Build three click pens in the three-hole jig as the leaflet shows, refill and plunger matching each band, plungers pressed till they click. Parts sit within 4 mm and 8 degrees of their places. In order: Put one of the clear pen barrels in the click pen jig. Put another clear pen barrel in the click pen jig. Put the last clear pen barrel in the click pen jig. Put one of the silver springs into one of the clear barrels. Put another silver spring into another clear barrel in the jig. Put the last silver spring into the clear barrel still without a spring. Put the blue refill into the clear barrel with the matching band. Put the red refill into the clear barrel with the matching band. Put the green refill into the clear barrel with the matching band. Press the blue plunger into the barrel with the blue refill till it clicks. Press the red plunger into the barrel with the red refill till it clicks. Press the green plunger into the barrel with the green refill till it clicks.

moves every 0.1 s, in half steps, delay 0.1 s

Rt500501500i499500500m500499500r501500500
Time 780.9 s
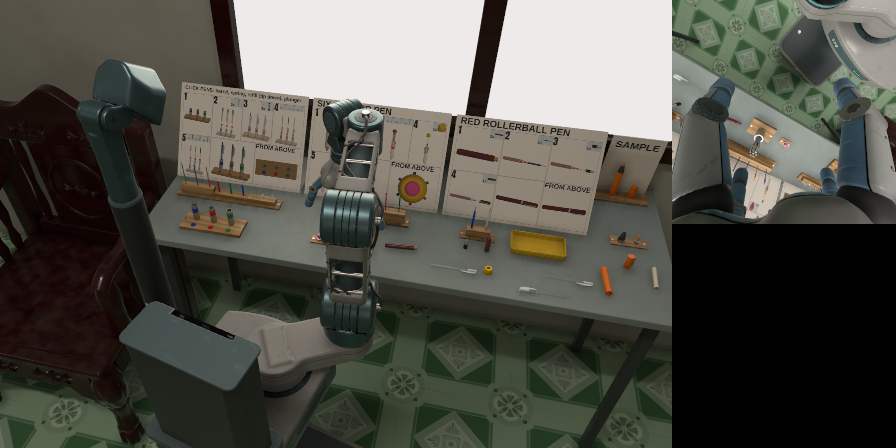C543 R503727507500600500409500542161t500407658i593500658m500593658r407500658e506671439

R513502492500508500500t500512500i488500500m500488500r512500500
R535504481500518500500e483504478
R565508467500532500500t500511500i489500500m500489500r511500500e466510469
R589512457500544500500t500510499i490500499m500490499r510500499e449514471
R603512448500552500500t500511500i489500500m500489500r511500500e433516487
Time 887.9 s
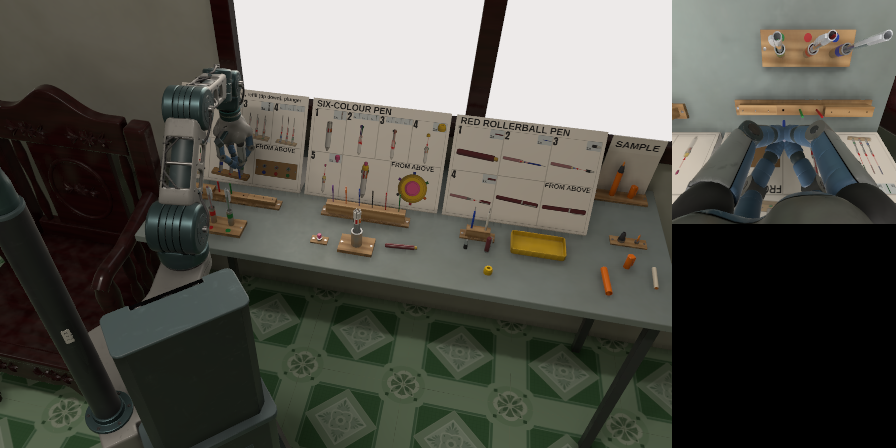C543 R423754595500600500446500584000t500491657i509500657m500510658r490500658e417669527

R444430461m499476485
R431452449i479500487m499476485
R421474442
R419488441
R423498443m499476484
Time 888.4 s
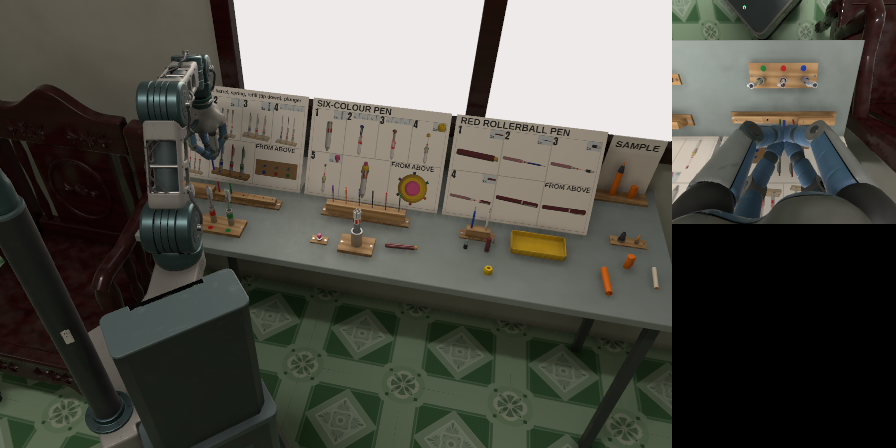C543 R408740584500600501446500584000t500492657i509500657m500510658r490500658e409659513

R431502449m499476484
R449502461t500512493i483501489m499479487r520501487
R470502476t500513492i480501487m499477485r523501485
R485500490t500512493i483501489m498479487r520501487
R495500497t499510495i486501492m498482490r517501490
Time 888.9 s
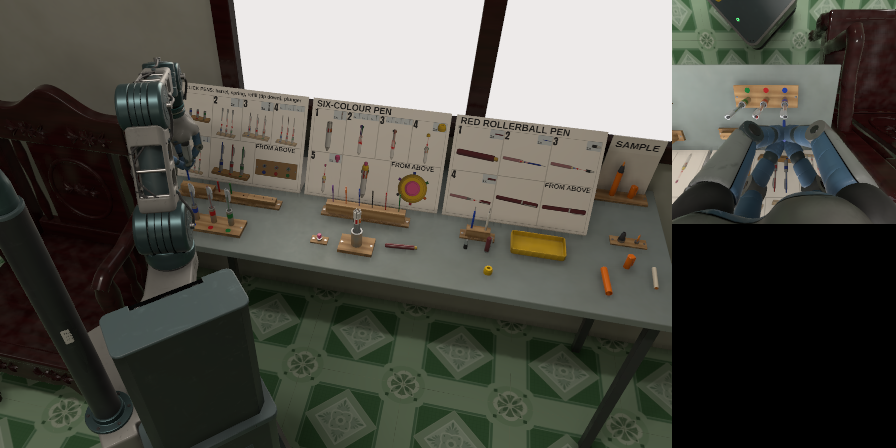C543 R392740572500600500446500584000t500492657i509500657m500510658r490500658e402654503

Rm498482490r517501490
Ri485501491m498482489r517501490
Ri485501491m498481489r517501490
R502504501i485501491m498481489r517501490
R502510501i485501491m498481489r517501490
R502512501t499510494i485501491m498481489r517501490
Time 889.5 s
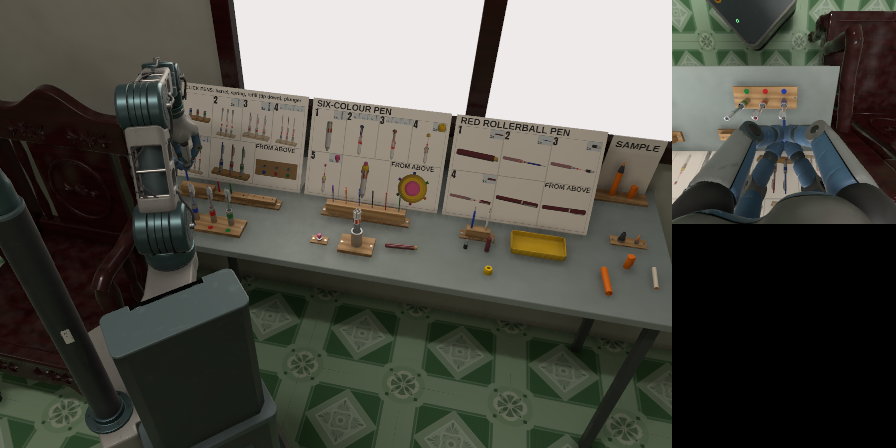C543 R392740572500600500446500584000t500491658i509500657m500510658r490500658e401654503

R500510500t499510494i485501491m498481489r517501490
R500510500t499510494i485501491m498481489r517501490
R500510500i485501492m498481489r517501490
R500512500t499510495i485501492m498481489r517501490
R500510500t499510495i485501492m498481489r517501490
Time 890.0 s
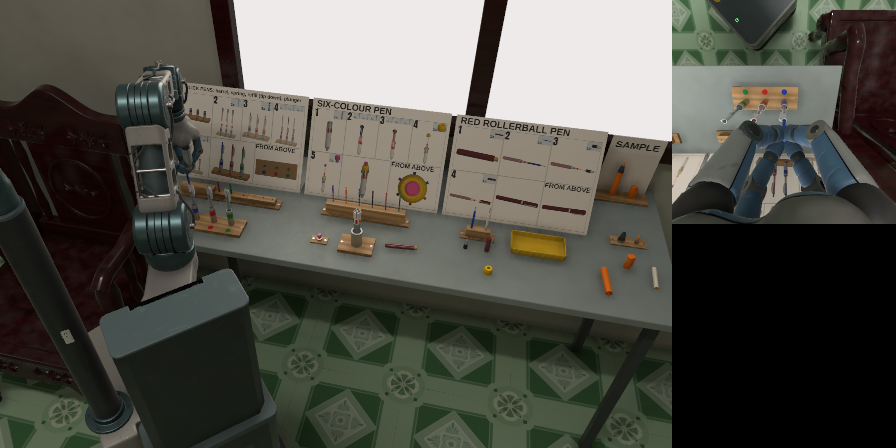C543 R392744572500600500446500584000t500491657i509500657m500510658r490500658e401655504

R500510500t499510495i485501491m498481489r517501490
R500500500t499511494i484501490m498480488r518501489 B500500500
Rt499511494i484501490m498480488r518501489
Rt499511494i484501490m498480488r518501489
Rt499511494i484501491m498480488r518501489
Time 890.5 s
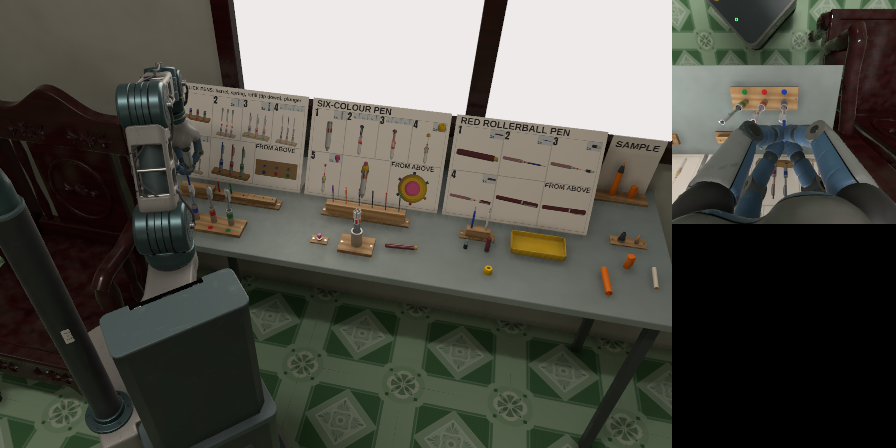C543 R392745572500600500446500584000t500491658i509500657m500510658r490500658e401655505

Rt499511494i485501491m498480488r518501489
Rt499511494i485501491m498480488r518501489
R500498500t499511494i485501491m498480488r518501489
R500492500t499511494i485501491m498480488r518501489
R502486501t499511494i485501491m498480488r518501489
R502482501t499511494i485501491m498480488r518501489
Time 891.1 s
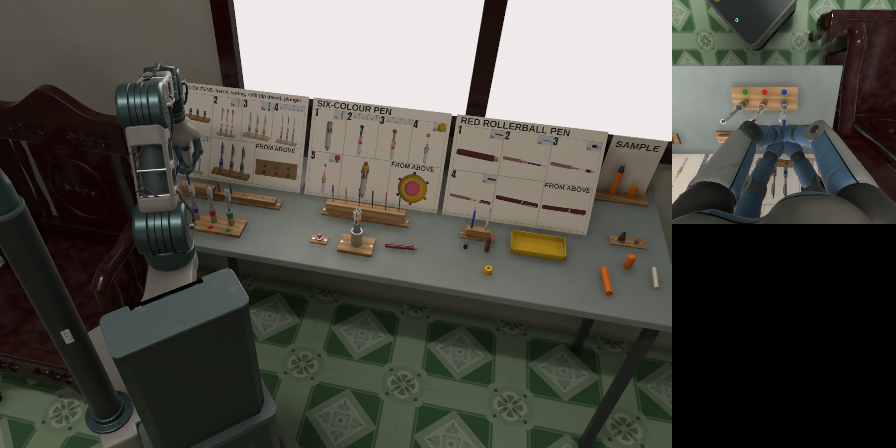C543 R392744572500600500446500584000t500491658i509500657m500510658r490500658e401655505

R502480501t499511494i485501491m497480488r518501489
R499482502t499511494i485501491m497480488r518501489
R499488502t499511494i485501491m497480488r518501489
Rt499511494i485501491m497480488r518501489
Rt499511494i485501491m497480487r519501489
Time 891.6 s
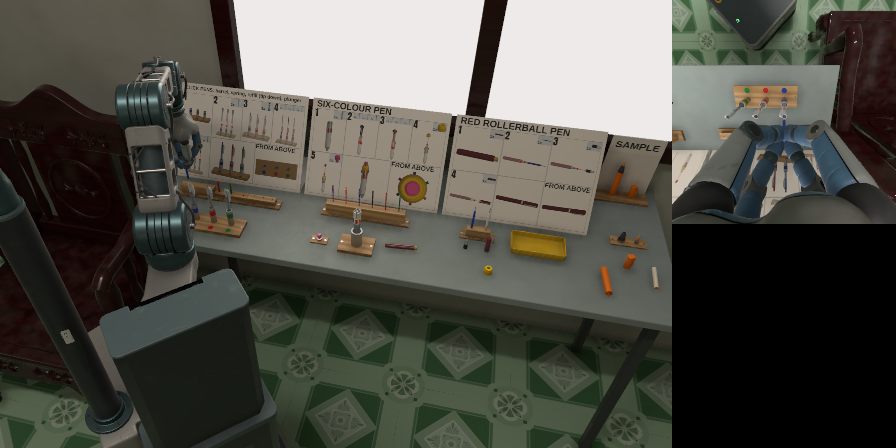C543 R392739572500600500446500584000t500491658i509500657m500510658r490500658e402654504

Rt499511494i485501491m497480487r519501489
Rt499511494i485501491m497480487r519501489
Rt499511494i485501491m497480488r519501489
R500504500t499511494i485501491m497480488r519501489
R501508498t499511494i485501491m497480488r519501489
R501510498t499511494i485501491m497480488r519501489
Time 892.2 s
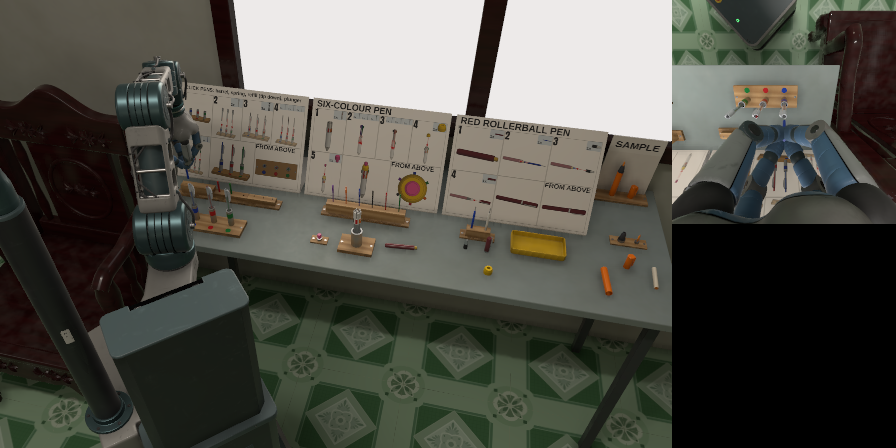C543 R392740572500600500446500584000t500491658i509500657m500510658r490500658e402654504

R500510500t499511494i485501491m497480488r519501488
R498510499t499511494i485501491m497480488r519501488
R498510499t499511494i485501491m497480488r519501488
R500510500t499511494i485501491m497480487r519501488
R500510500t499511494i485501491m497480487r519501488
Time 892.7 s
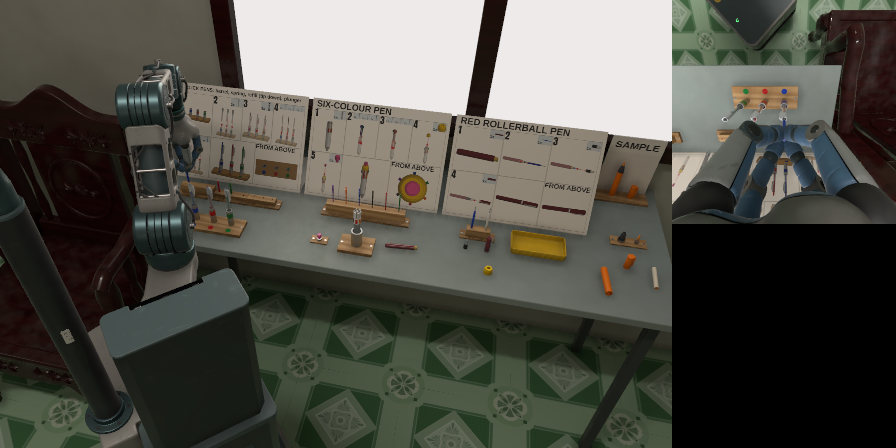C543 R392743572500600500446500584000t500491658i510500657m500510658r491500658e401655504

R500510500t499510494i485501491m497480487r519501488
R500510500t499510494i485501491m497480488r519501489
R500510500t499511494i485501491m497479488r519501488
R500508500t499511494i484502490m497479487r520501488
Rt499511494i484502490m497478487r520501488
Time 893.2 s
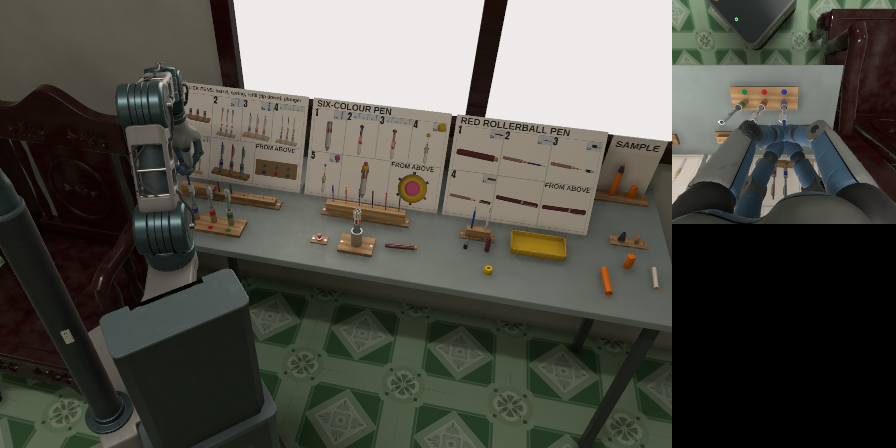C543 R392745572500600500446500584000t500491657i510500657m500510658r491500658e401655505

Rt499512494i483502490m497478486r521502487
Rt499512494i483502490m497478486r521502487
Rt499512493i482502489m497477485r521502486
R500502500t499512493i482502489m497477485r522502486
R500508500t499512493i482502489m497477485r522502486
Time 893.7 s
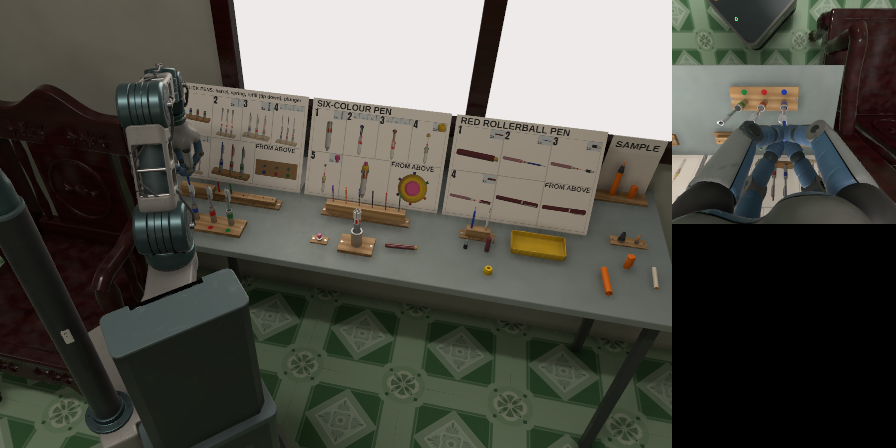C543 R392746572500600500446500584000t500491658i509500657m500510658r491500658e401655505

R500514500t499512493i482502489m497477485r521502486
R500522500t499512493i482502489m497477485r522502486
R500526500t499512493i482502489m497477485r522502486
R500526500t499513493i481502489m497476485r522502486
R501526498t499513492i481502488m497476484r523502485
